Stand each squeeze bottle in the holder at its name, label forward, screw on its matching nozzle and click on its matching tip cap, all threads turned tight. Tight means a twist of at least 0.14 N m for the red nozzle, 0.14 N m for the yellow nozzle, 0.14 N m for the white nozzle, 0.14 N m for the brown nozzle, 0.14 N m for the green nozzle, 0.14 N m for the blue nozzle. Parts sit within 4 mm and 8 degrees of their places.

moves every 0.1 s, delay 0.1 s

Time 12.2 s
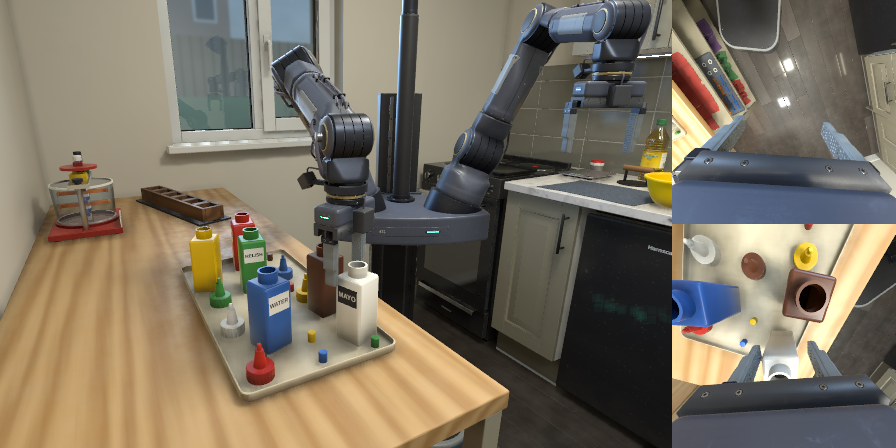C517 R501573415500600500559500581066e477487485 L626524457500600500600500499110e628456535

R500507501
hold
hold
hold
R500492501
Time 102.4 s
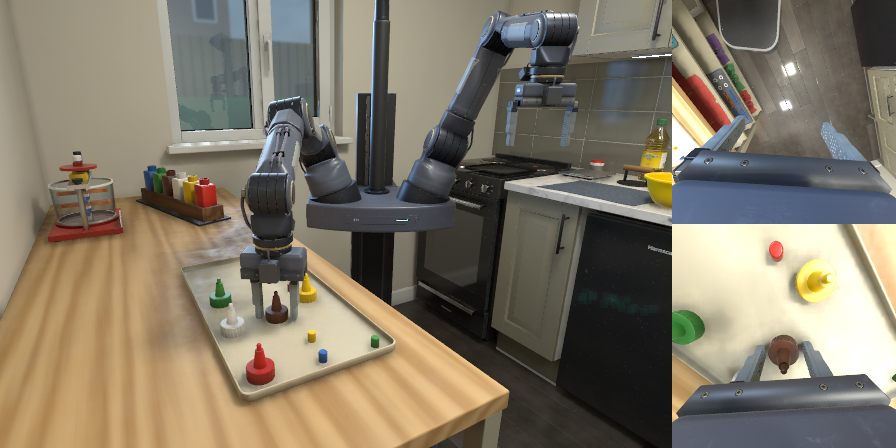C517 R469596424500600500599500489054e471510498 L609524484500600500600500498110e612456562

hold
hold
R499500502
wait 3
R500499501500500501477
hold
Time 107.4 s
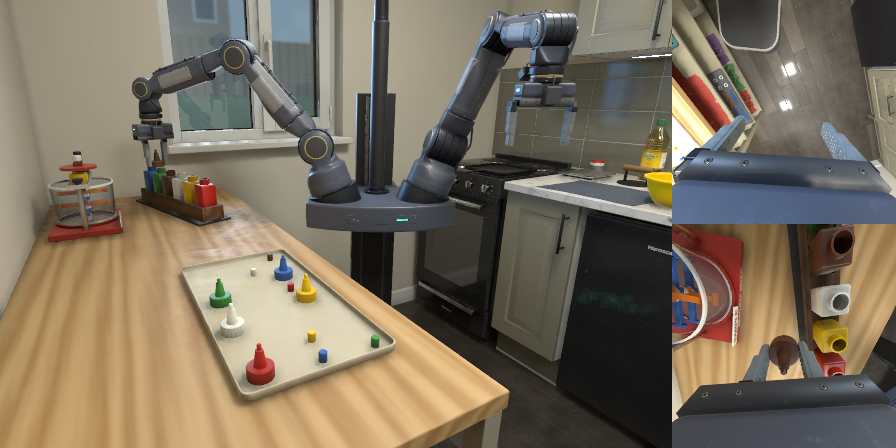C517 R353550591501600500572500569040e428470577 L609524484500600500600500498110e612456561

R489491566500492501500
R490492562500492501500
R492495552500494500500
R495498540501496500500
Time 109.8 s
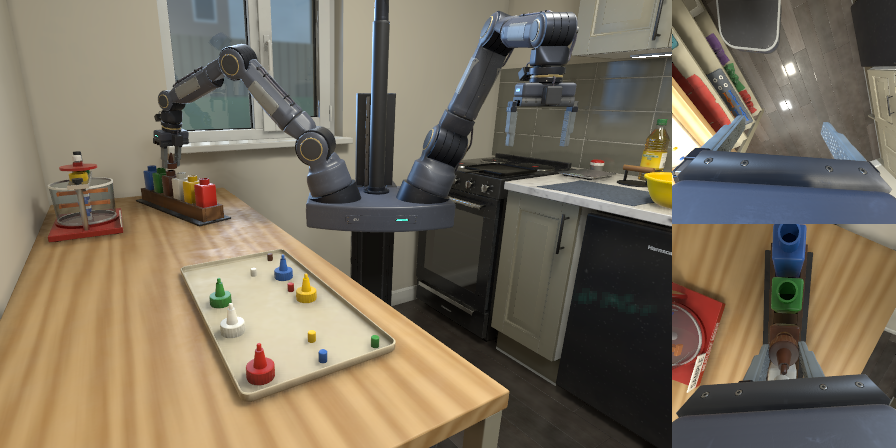C517 R349559626481597514558500581040e425473586 L609524484500600500600500498110e612456561

R497502504500500500500
R497501503497500495500
R499502501493500490500
R500503501491500487500
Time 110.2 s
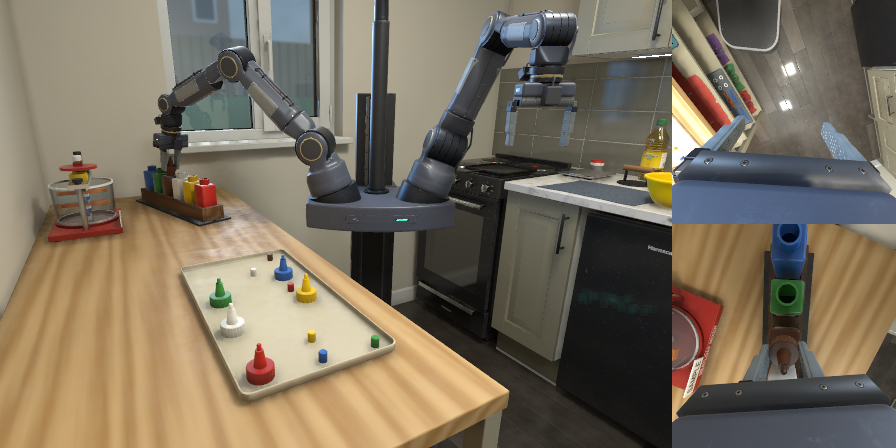C517 R348561627483598513558500581040e423475587 L609524484500600500600500498110e612456561

R500503501490500487500
R501502501493500491500
hold
hold
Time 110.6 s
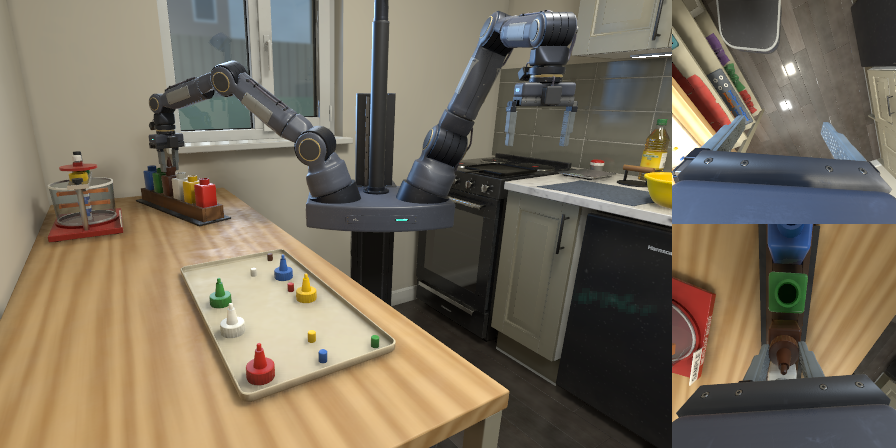C517 R348562627499600501558500581040e416485593 L609524484500600500600500498110e612456561

hold
R502502499
R502504499500503500500
R502503499500521500500
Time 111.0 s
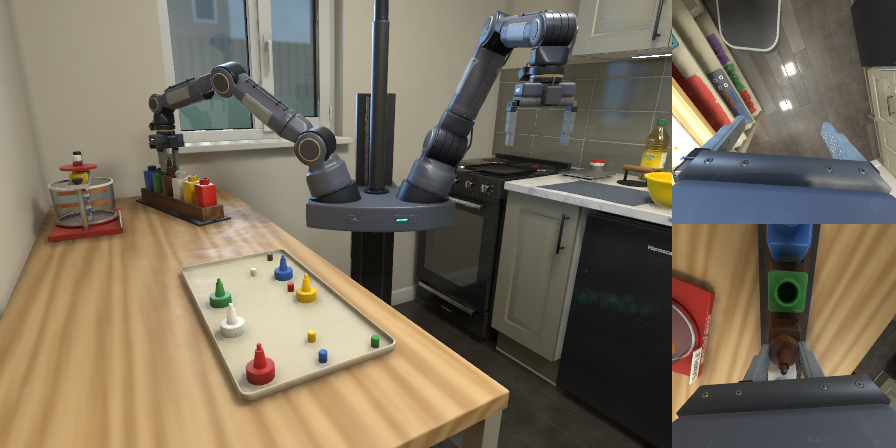C517 R348562627500600500558500581040e416485593 L609524484500600500600500498110e612456561

R501502500500542500500
R501502500500553500500
R501502500500555499500
R501502500500556499500
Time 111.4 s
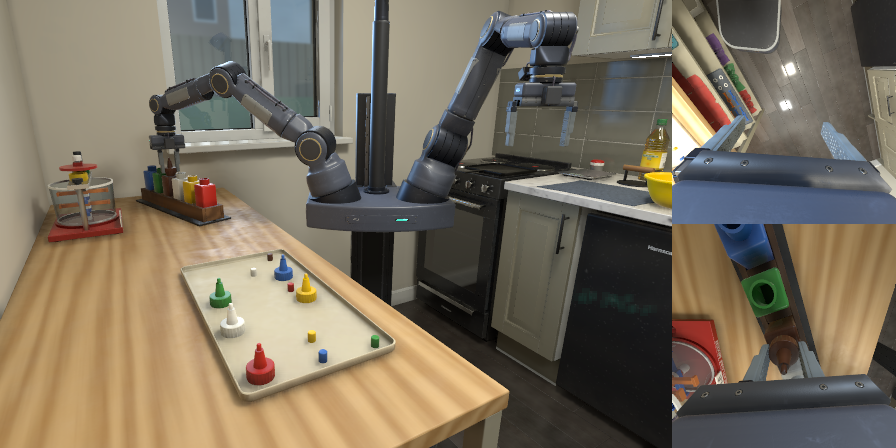C517 R348563627500600500589500546040e415485591 L609524484500600500600500498110e612456561

R501502500500556500500
R501502501500557500500
R501502501499556500500
R501502501500556500500
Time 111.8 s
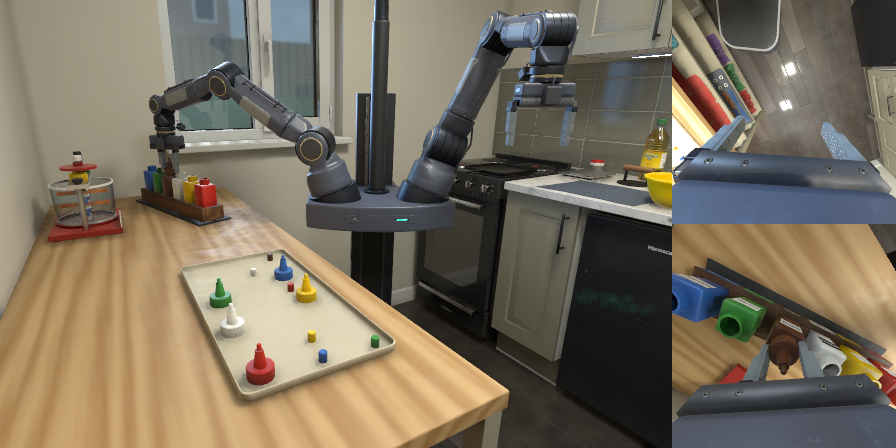C517 R348563627500600500595500469040e414486589 L609524484500600500600500498110e612456561

R501502500500556500500
R501502500500556500500
R501502501499557500500
R501502501499556500500
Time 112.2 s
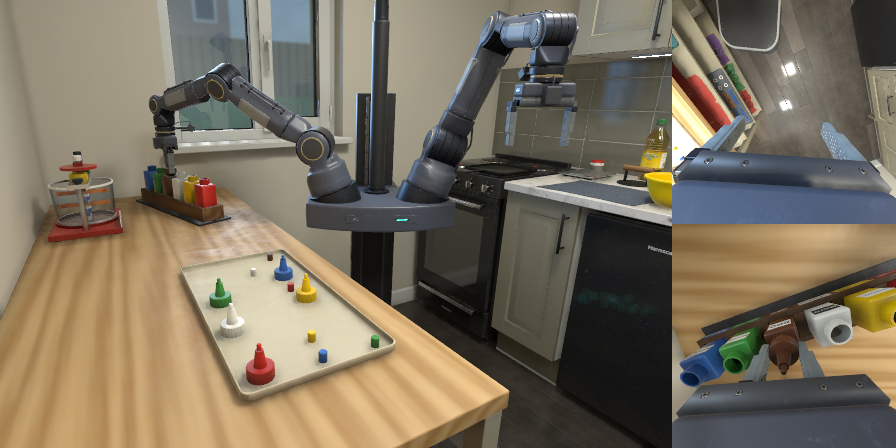C517 R348563627500600501545501411040e413487586 L609524484500600500600500498110e612456561

R501502500500556500500
R501502500500556500500e495507491
R501502500500557500500
R501502501500557500500
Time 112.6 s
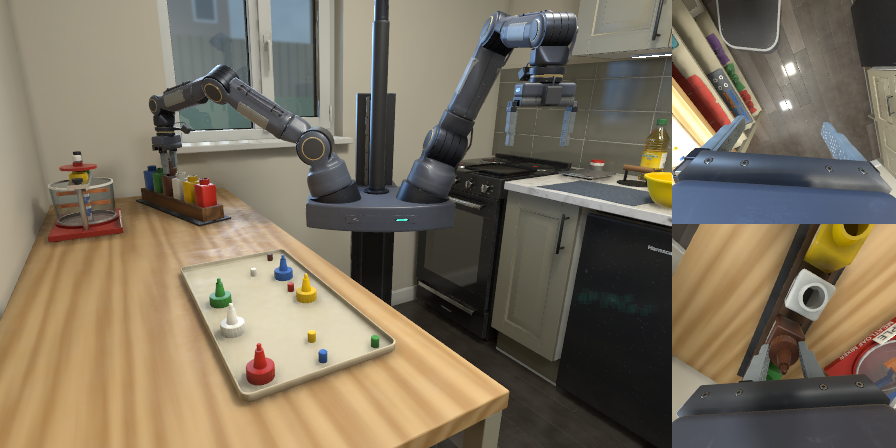C517 R348563627500600500469500405040e411489583 L609524484500600500600500498110e612456561

R500502501500556500500
R501502501500556500500
R501502501500557500500
R501502501500557501500
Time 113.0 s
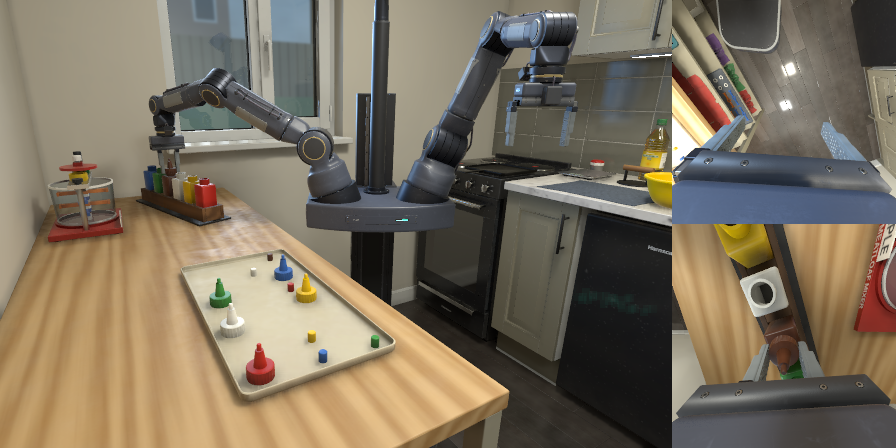C517 R348563627501600500411500455040e410492581 L609524484500600500600500498110e612456561

R501502501500557500500
R501502501500556500500
R501502501500556500500
R501502500501556500500e496508492
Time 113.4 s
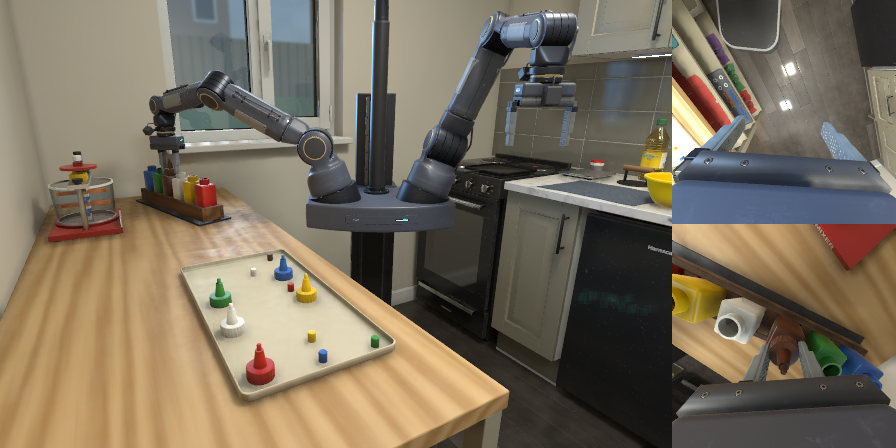C517 R348564627500600500403500523040e409493579 L609524484500600500600500498110e612456561

R501502500501557500500
R501502501500556500500
R501502501500556500500
R501502501500557500500
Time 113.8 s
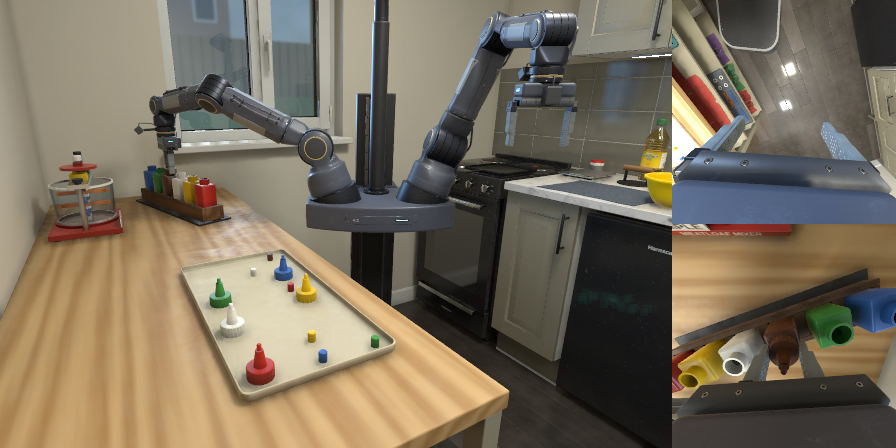C517 R348564627500600500447500584040e408496577 L609524484500600500600500498110e612456561

R501502501500556500500
R501502501500550500500
R501502501500544499500e497509494
R501502501500537499500e494516491
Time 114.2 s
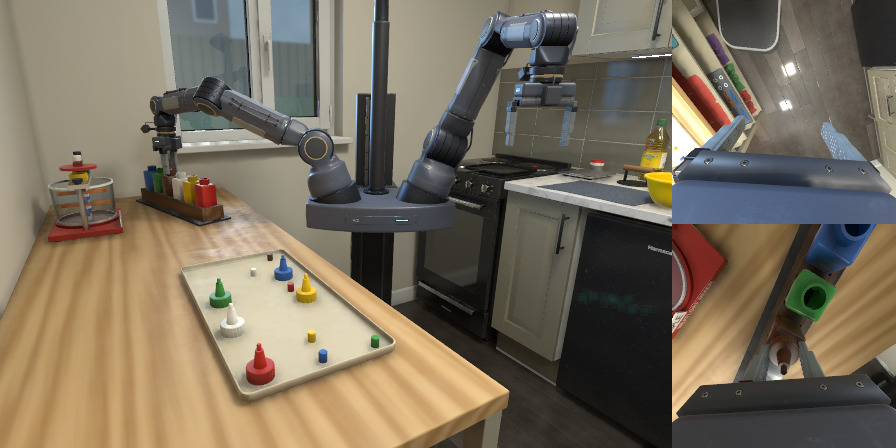C517 R348564627500600500528500596040e407498576 L609524484500600500600500498110e612456561

R501501501500522500500
hold
hold
R501501501500500500510
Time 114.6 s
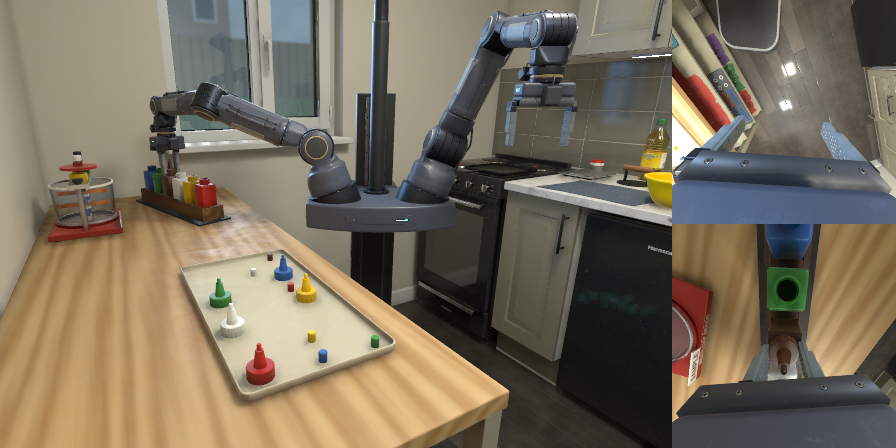C517 R348564627500600500559500581040e405501573 L609524484500600500600500498110e612456561

R501501501500500500508
hold
hold
R500500500
R501499500500484500500
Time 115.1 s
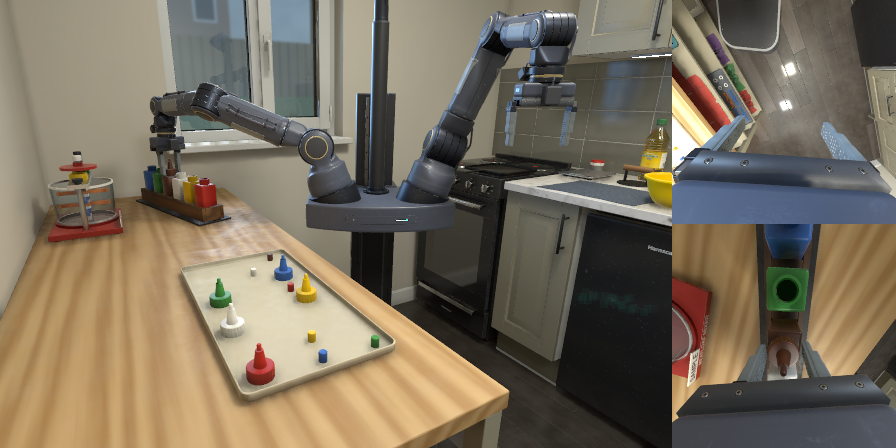C517 R348564627500600500559500581050e405501573 L609524484500600500600500498110e612456561

R501499500500461500500
R501499501500445500500
R501499501500441500500e502496502
R501499501500441500500
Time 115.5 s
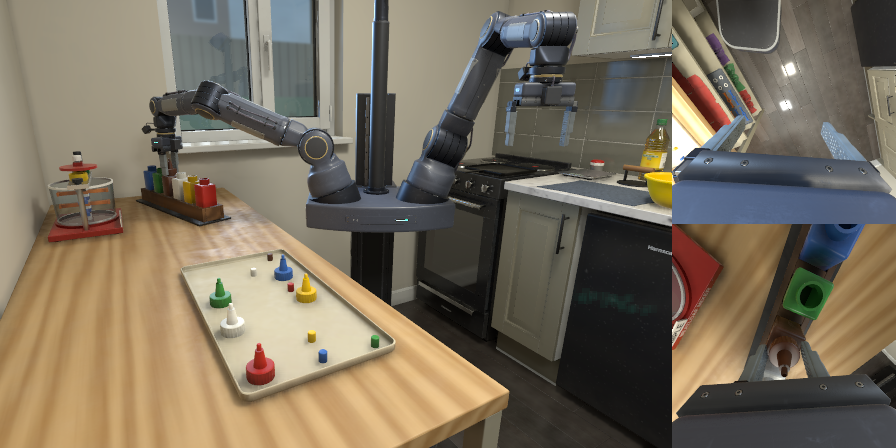C517 R348564627500600500518500598048e406500574 L609524484500600500600500498110e612456561

R501499501500441500500
R501499501500441500500
R501499501500440500500
R502499500500441500500
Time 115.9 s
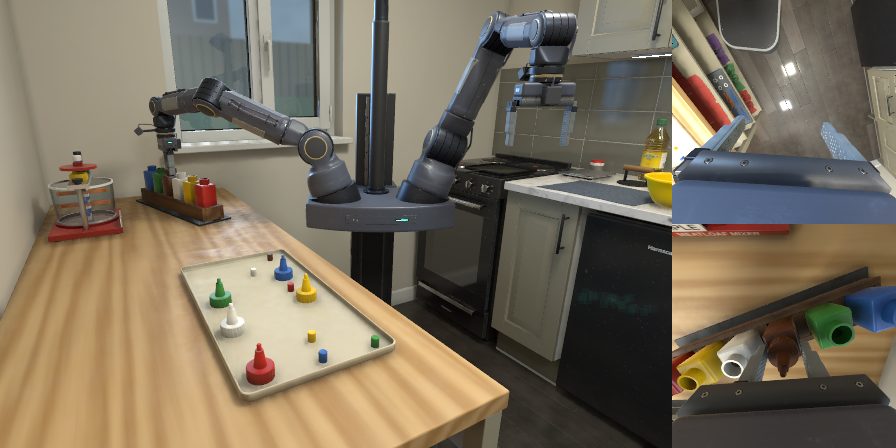C517 R348564627500600500439500579048e407498576 L609524484500600500600500498110e612456561

R501499500500441500500e503495503
R501499500500442500500
R501499501499442500500
R501499501499441500500
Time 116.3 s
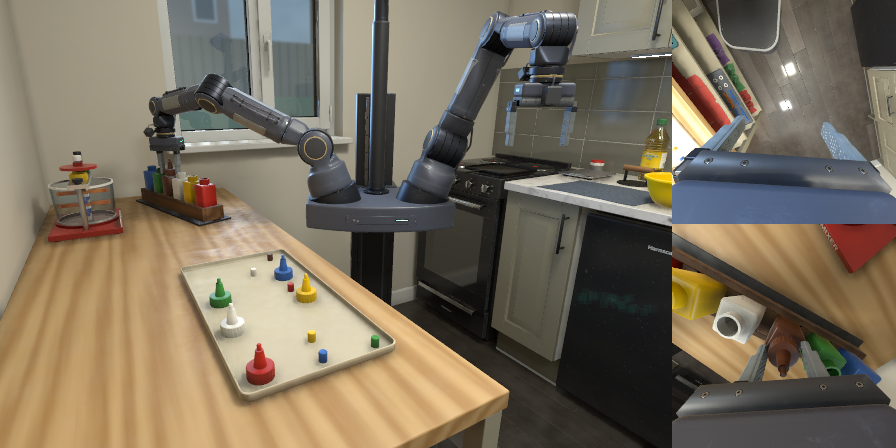C517 R348565627500600501400500508048e408495577 L609524484500600500600500498110e612456561

R501499501500440500500
R501499500500441500500
R501499500500441500500e502496503
R501499501500441500500
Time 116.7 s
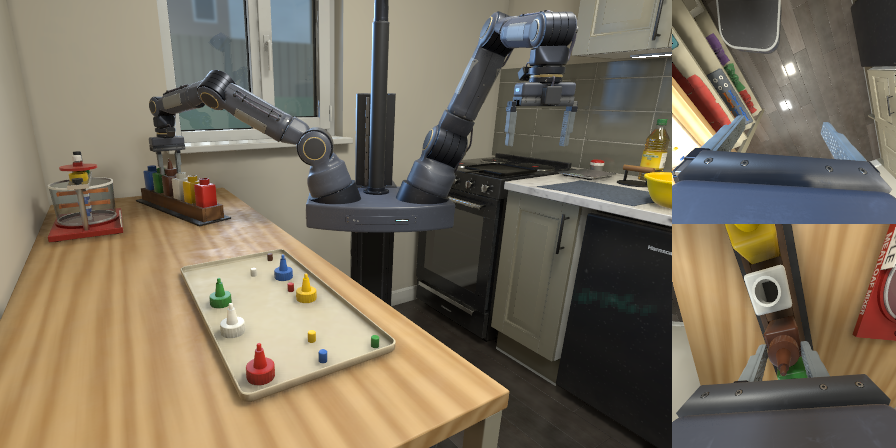C517 R348564627500600500427500431048e410492580 L609524484500600500600500498110e612456561

R501499501500442500500
R502499501500442500500
R501499500500441500500
R501499500500440500500
